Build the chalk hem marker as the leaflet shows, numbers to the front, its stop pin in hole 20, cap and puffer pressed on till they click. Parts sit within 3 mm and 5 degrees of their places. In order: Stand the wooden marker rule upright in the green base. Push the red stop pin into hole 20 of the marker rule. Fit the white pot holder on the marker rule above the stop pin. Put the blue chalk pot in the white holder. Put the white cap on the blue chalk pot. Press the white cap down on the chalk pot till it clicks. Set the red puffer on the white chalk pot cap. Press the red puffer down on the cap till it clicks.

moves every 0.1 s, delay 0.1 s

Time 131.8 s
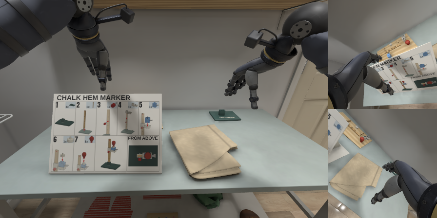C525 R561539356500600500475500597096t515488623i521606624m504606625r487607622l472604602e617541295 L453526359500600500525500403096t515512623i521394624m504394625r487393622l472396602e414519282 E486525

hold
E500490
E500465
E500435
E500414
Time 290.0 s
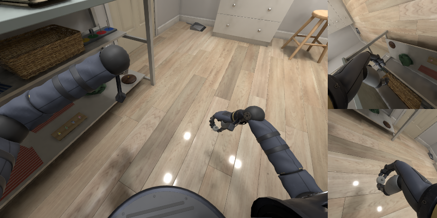C549 R571652352499600495446504584020t515531624i524565625m506565624r490543556l478541551e604616261 L443578368417537541445457428038t515480625i524427625m506427625r490460566l478461559e405568293 E488549

R551470484499510500500
R551472482498509500500
R551473480498509500500
R550474477498509500500
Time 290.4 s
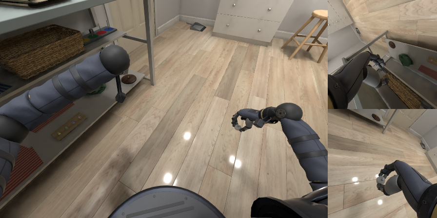C549 R596638344498600494460505591020t515531624i524565625m506565624r490543556l478541551e615607250 L443578368417537541445457428038t515480625i524427625m506427625r490460566l478461559e405568293 E488549

R550475475498510500500
R549477473498510500500
R549478470498509499500
R548479468497509499500
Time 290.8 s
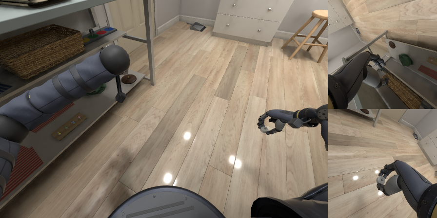C549 R615629334496600492472506596020t515531624i524565625m506565624r490543556l478541551e618604242 L443578368417537541445457428038t515480625i524427625m506427625r490460566l478461559e405568293 E488549

R547480466497510500500
R546482464498510500500
R545484462498510500500
R544485461498509500500
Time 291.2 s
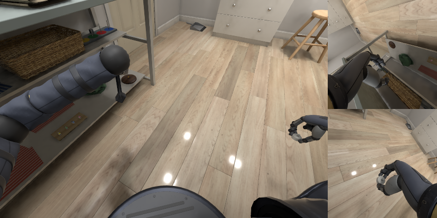C549 R635620320495599491486509599020t515531624i524565625m506565624r490543556l478541551e619602234 L443578368417537541445457428038t515480625i524427625m506427625r490460566l478461559e405568293 E488549

R541487461498509500500
R535490463498508500500
R530492467498507500500
R524494472498506499500
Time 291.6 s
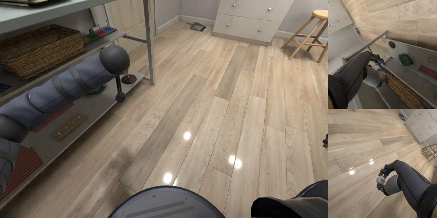C549 R652614304494599489498511599020t515531624i524565625m506565624r490543556l478541551e619599227 L443578368417537541445457428038t515480625i524427625m506427625r490460566l478461559e405568294 E488549

R520496476499505499500
R517497479499504500500t502529488i497483494
R515497482499504500500
R511497486499503500500
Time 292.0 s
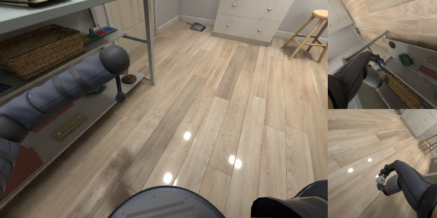C549 R660612294493599489506512599020t514530624i523565625m506566624r490543556l478541551e619598223 L443578368417537541445457428038t515480625i524427625m506427625r490460566l478461559e405568293 E488549

R507498491
R503499496
hold
hold
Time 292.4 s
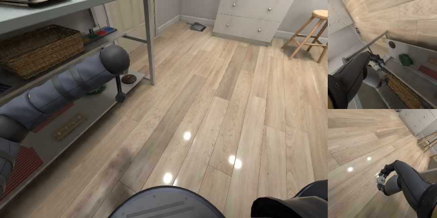C549 R663612290493599488507513599020t513531624i523565625m506566624r490543556l478541551e619597222 L443578368417537541445457428038t515480625i524427625m506427625r490460566l478461559e405568293 E488549

hold
R500498500t505529489 L500498500
R500494500e500494499 L500494500e500494500
R500489500e499489499 L500489500e500489500
R500485500e499485500 L499485500e500484500
R500482500e499482500 L500482500e500482500
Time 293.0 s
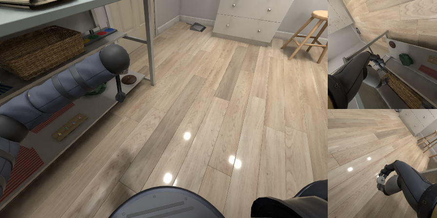C549 R663611290493599488507513599020t514530624i523565625m506565624r490543556l478541551e619597222 L443577368417537541445457428038t515480625i524427625m506427625r490460566l478461559e405568294 E488549

R500478500e500479500 L500478500e500479500
R500474500e501477500 L500475500e500477501
R500474500e501477500 L500474500e500477501
R500476500e501478500 L500475500e500477500
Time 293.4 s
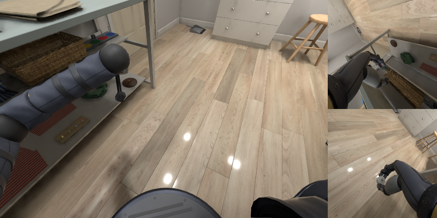C549 R663611290493599488507513599020t514530624i523565625m506565624r490543556l478541551e619596222 L443577369417537541445457428038t515480625i524427625m506427625r490460566l478461559e405568294 E488549

R500480500e499480499 L500480500e500479500
R500481500e499480499 L499481500e500480500
R500480500e499480500 L500480500e500480500
R500478499e500479500 L500478500e500479500
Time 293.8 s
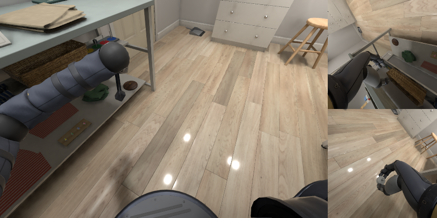C549 R663610290493599488507513599020t514530624i523565625m506565624r490543556l478541551e620595222 L443576369417537541445457428038t515480625i524427625m506427625r490460566l478461559e405566294 E488549

R500479500e499480500 L500480500e500479500
R499479500e500479500 L500479500e500479500
R499478500e500479499 L500478500e500479500
R500479500e500479499 L500478499e500479500
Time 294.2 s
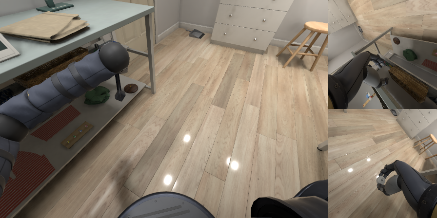C549 R663610290493599488507513599020t514530624i523565625m506565624r490543556l478541551e620596222 L443576369417537541445457428038t515480625i524427625m506427625r490460566l478461559e405568294 E488549

R500480500e500480500 L500480499e500480500
R500481500e499481500 L500481500e500481500
R500479500e500480500 L500480500e500480500
R500480500e500480500 L500480500e500479500
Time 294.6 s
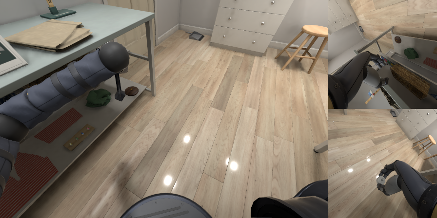C549 R663610290493599488507513599020t514530624i523565625m506565624r490543556l478541551e620596222 L443576368417537541445457428038t515480625i524427625m506427625r490460566l478461559e405568294 E488549

R500481500e499480500 L500481500e500480500
R500479500e499479500 L499479500e500479500
R500477500e500478500 L500478500e500478500
R500478500e500479499 L500478500e500478500
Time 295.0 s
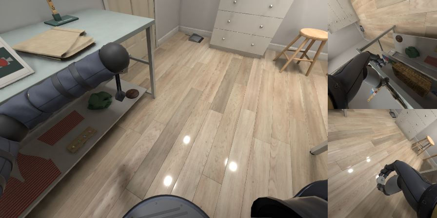C549 R663610290493599488507513599020t514530624i523565625m506565624r490543556l478541551e619596222 L443576368417537541445457428038t515480625i524427625m506427625r490460566l478461559e405568294 E488549

R500480500e500480499 L500480500e500480500
R500480500e500480500 L500480500e500480500
R500479500e500480500 L500479500e500480500
R500480500e499481500 L500480500e500480500
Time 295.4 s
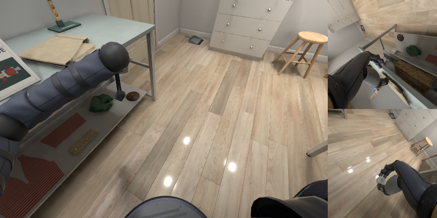C549 R663610290493599488507513599020t514530624i523565625m506565624r490543556l478541551e620596222 L443576368417537541445457428038t515480625i524427625m506427625r490460566l478461559e405568294 E488549

R500480500e499480500 L500480500e500480500
R500480500e499479499 L499480500e500479500
R500481499t504530488m500487495e499480499 L499481500e499480499
R500485499e498482499 L500485499e499483499
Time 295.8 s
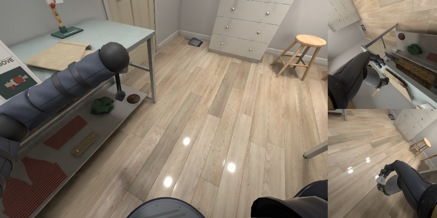C549 R663610290493599488507513599020t514530624i523565625m506565624r490543556l478541551e620596222 L443576369417537541445457428038t515480625i524427625m506427625r490460566l478461559e405568294 E488549

R500490500e498487499 L500490500e500488499
R500494500 L500495500e500493500
hold
hold
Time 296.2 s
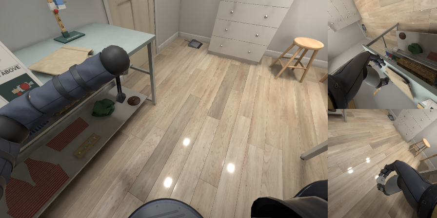C548 R663612290493599488508513599020t514530624i523565625m506565624r490543556l478541551e619597222 L443578369417537541445457428038t515480625i524427625m506427625r490460566l478461559e405569293 E488549

hold
L500498500
R500498500 L500497500
R500494500e500495500 L500494500e500495500
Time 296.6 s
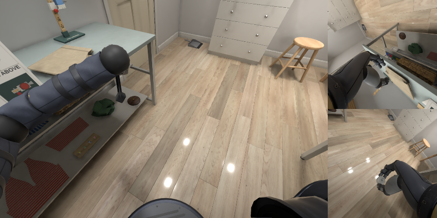C549 R663612290493599488507513599020t514530624i523565625m506565624r490543556l478541551e619597222 L443577368417537541445457428038t515480625i524427625m506427625r490460566l478461559e405568293 E488549

R500490500e499490500 L500490500e500490500
R499485500e499485500 L500486500e500486500
R499482500500501500500e499482499 L500483500e500483500
R500479500e500479500 L500479500e500479500
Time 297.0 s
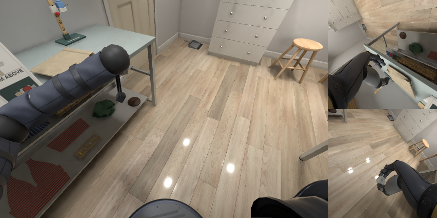C549 R663611290493599488508513599020t514530624i523565625m506565624r490543556l478541551e619598222 L443577369417537542445457428038t515480625i524427625m506427625r490460566l478461559e405569294 E488549

R500475500e501477500 L500475499e500476500
R500473500e502476501 L500473499e500476501
R500474500e502477501 L499474500e500477501
R500478500e501479500 L500477500e500479500
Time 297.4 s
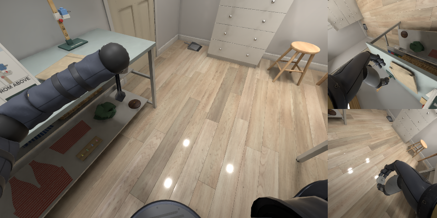C549 R663610290493599488508513599020t514530624i523565625m506565624r490543556l478541551e619598222 L443576368417537542445457428038t515480625i524427625m506427625r490460566l478461559e405569294 E488549

R500481500e500480500 L500481500e500480500
R500481500e500480500 L500481500e500480500
R500481500e500480500 L499481500e500480500
R500479500e500480500 L500479500e500480500
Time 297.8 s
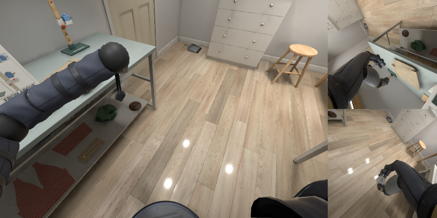C549 R663610290493599488508513599020t514530624i523565625m506565624r490543556l478541551e620597222 L443576368417537541445457428038t515480625i524427625m506427625r490460566l478461559e405569294 E488549

R500479499e500480500 L500479500e500480500
R500480500e500480500 L500480500e500480500
R499481500e499481500 L500481500e500480500
R499479500e500480500 L500479500e500480500
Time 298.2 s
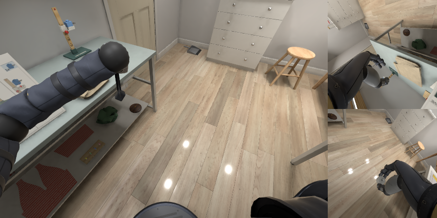C549 R663610290493599488508513599020t514530624i523565625m506565624r490543556l478541551e620597222 L443576368417537542445457428038t515480625i524427625m506427625r490460566l478461559e405569294 E488549

R500479500e500480500 L500479500e500480500
R500480500e500480500 L500480500e500480500
R500481500e500480500 L500481500e500480500
R500480500e500480500 L500480500e500480500
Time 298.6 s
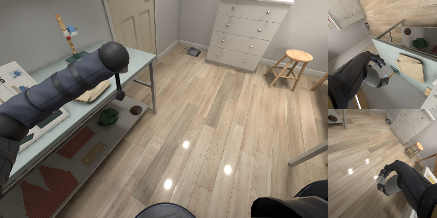C549 R663610290493599488508513599020t514530624i523565625m506565624r490543556l478541551e620597222 L443576369417537541445457428038t515480625i524427625m506427625r490460566l478461559e405569294 E488549

R500480499e500480500 L499480500e500480500
R500479500e500480500 L499480500e500480500
R500481500e500480500 L500481499e500481500
R500481500e500480500 L500481499e500481500
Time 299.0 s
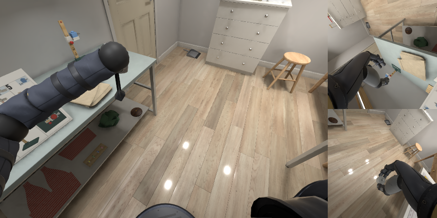C549 R663610290493599488508513599020t514530624i523565625m506565624r490543556l478541551e620597222 L443576369417537541445457428038t515480625i524427625m506427625r490460566l478461559e405569294 E488549

R500479499e500480500 L500479500e500480500
R500479500e500480500 L500479500e500479500
R499480500e500480500 L500480500e500480500
R499480500e500480500 L500480500e500480500
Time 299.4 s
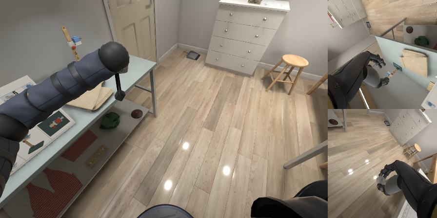C549 R663610290493599488508513599020t514530624i523565625m506565624r490543556l478541551e620597222 L443576368417537541445457428038t515480625i524427625m506427625r490460566l478461559e405569294 E488549

R500479500t505529488i498482493e500480500 L500480500e500480500
R500480500e500480500 L500480500e500480500
R500482500e499481500 L500482500e500481499
R500486500e498482499 L500486500e499483499
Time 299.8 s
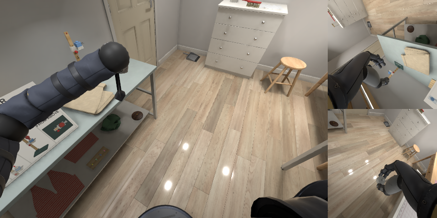C549 R663610290493599488508513599020t515530624i523565625m506565624r490543556l478541551e620597222 L443576368417537542445457428038t515480625i524427625m506427625r490460566l478461559e405569294 E488549

R500490500e498487499 L499491500e499488499
L499495500
R500498500
hold
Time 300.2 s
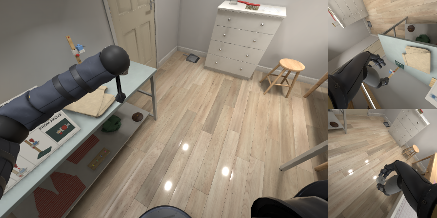C548 R663612290493599488508513599020t515530624i524565625m506565624r490543556l478541551e619597222 L443578369417537541445457428038t515480625i524427625m506427625r490460566l478461559e405569293 E488549

hold
hold
hold
B505500502
B513500505
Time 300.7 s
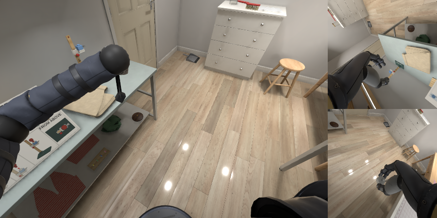C548 R663612290493599488508513599020t515530624i524565625m506565624r490543556l478541551e619597222 L443577369417537541445457428038t515480625i524427625m506427625r490460566l478461559e405568294 E488549

B522500510
B531501515
L499502503 B540501520
B547501521
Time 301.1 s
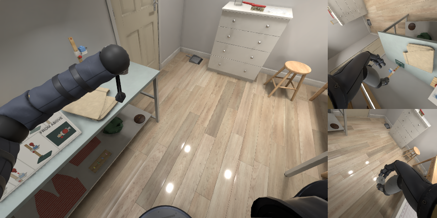C548 R663612290493599488508512599020t515530624i524565625m506565624r490543556l478541551e619597219 L442577369417537542445457428038t515480625i524427625m506427625r490460566l478461559e405568293 E488549

L498501501 B553501522
R499500501 B559502525
B564502527
B567502527
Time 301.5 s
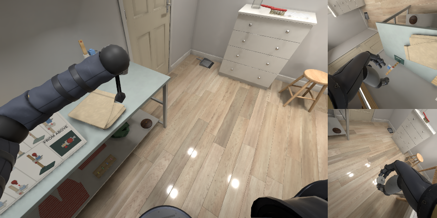C548 R663612291493599488508512599020t515530624i524565625m506565624r490543556l478541551e619597218 L442577368417537542445457428038t515480625i524427625m506427625r490460566l478461559e406568292 E488549

B569502527
B570502527
R500499500 B570502526
B568502526
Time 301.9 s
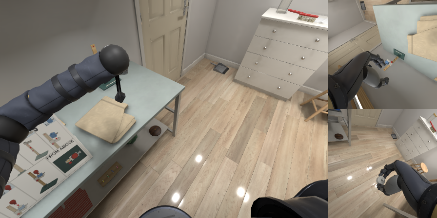C549 R663612290493599488508513599020t515530624i524565625m506565624r490543556l478541551e620597217 L442577368417537541445457428038t515480625i524427625m506427625r490460566l478461559e406568290 E488549

B565502525
B561502523
B555502520
B549502517
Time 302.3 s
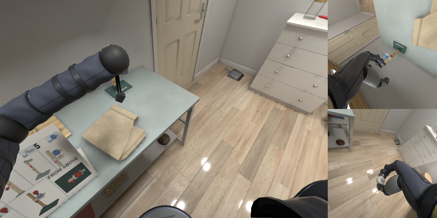C549 R663612290493599488508513599020t515530624i524565625m506565624r490543556l478541551e620597218 L442578368417537541445457428038t515480625i524427625m506427625r490460566l478461559e406568291 E488549

R500499497 L501498498 B542501514
B534501511
R501500497 B525501508
B516501505
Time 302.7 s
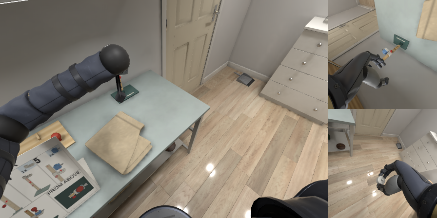C549 R663611290493599488508513599020t515530624i524565625m506565624r490543556l478541551e619597219 L443578368417537541445457428038t515480625i524427625m506427625r490460566l478461559e406568292 E488549

B507501502
B501501504
B500501510
B501501519
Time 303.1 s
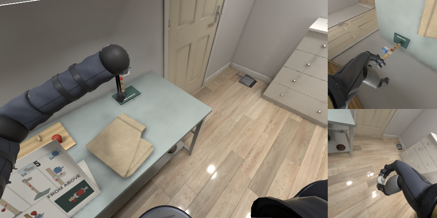C548 R663612290493599488508513599020t515530624i524565625m506565624r490543556l478541551e619597222 L442577368417537541445457428038t515480625i524427625m506427625r490460566l478461559e405568294 E488549

R498499502 B503501528
R498499503 L498502502 B504501535
L498501500 B505501542
B505501548
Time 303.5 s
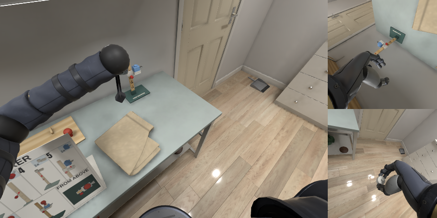C549 R663611290493599488508513599020t515530624i524565625m506565624r490543556l478541551e619597220 L442577368417537541445457428038t515480625i524427625m506427625r490460566l478461559e406568294 E488549

R499500500 L499499499 B505501554
R499500501 B506501559
R499500501500499500500 B507501565
B508501569
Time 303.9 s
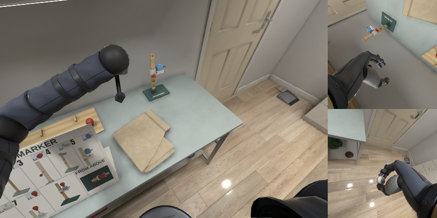C548 R663612291493599488508513599020t515530624i524565625m506565624r490543556l478541551e619597222 L442577368417537541445457428038t515480625i524427625m506427625r490460566l478461559e404568293 E488549

B508501573
R499499500 L499500499 B508501577
B508501580
B508502582
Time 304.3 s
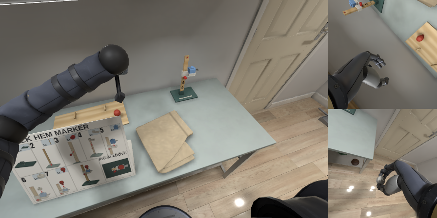C549 R662612291493599488507513599020t515530624i524565625m506565624r490543556l478541551e619597218 L442577368417537541445457428038t515480625i524427625m506427625r490460566l478461559e407568296 E488549

L499500500 B508502582
B508502582
B508502582
B508502582
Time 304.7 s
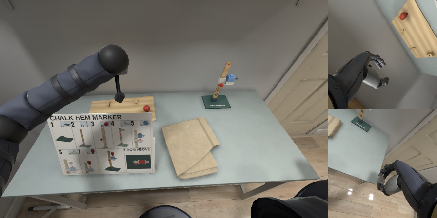C549 R662612291493599488507513599020t515530624i524565625m506565624r490543556l478541551e619597218 L442577368417537541445457428038t515480625i524427625m506427625r490460566l478461559e407568296 E488549

B508502579
B508502576
B507502573
B506502569
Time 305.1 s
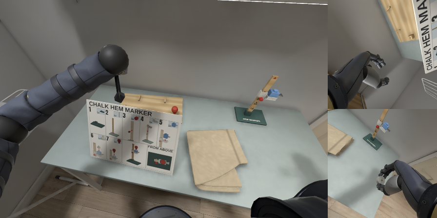C549 R662611291493599488507513599020t515530624i524565625m506565624r490543556l478541551e619597218 L442577368417537541445457428038t515480625i524427625m506427625r490460566l478461559e407568295 E488549

B506502564
B506502560
B505502554
R501500499 B504502547
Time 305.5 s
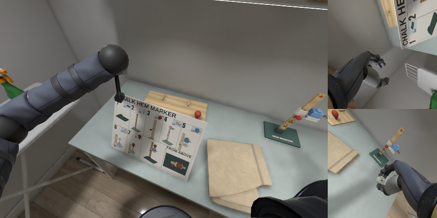C549 R662611291493599488507513599020t515530624i524565625m506565624r490543556l478541551e619597220 L442577368417537542445457428038t515480625i524427625m506427625r490460566l478461559e406568295 E488549

B503502540
L501499499 B503502534
B502502527
L501500500 B501502519
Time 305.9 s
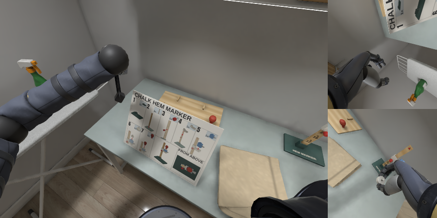C548 R663611291493599488507513599020t515530624i524565625m506565624r490543556l478541551e619597221 L442577368417537542445457428038t515480625i524427625m506427625r490460566l478461559e405568294 E488549

R500500499 B500502511
R501500498500501500500 L502499500
hold
hold
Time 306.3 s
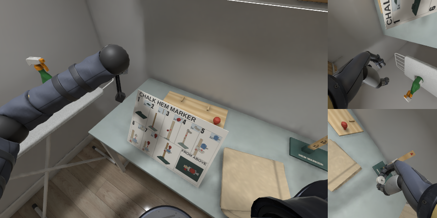C548 R663612290493599488508513599020t515530624i524565625m506565624r490543556l478541551e619597222 L443577369417537542445457428038t515480625i524427625m506427625r490460566l478461559e405568294 E488549

hold
hold
hold
L500500499
hold
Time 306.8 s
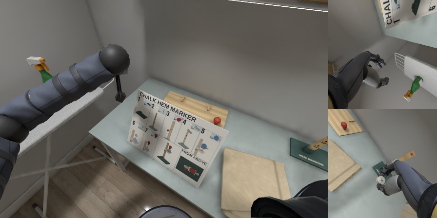C549 R663611290493599488508513599020t515530624i524565625m506565624r490543556l478541551e619597222 L443577369417537541445457428038t515480625i524427625m506427625r490460566l478461559e405568293 E488549

hold
hold
B500500500 E493499
E471493
E438484
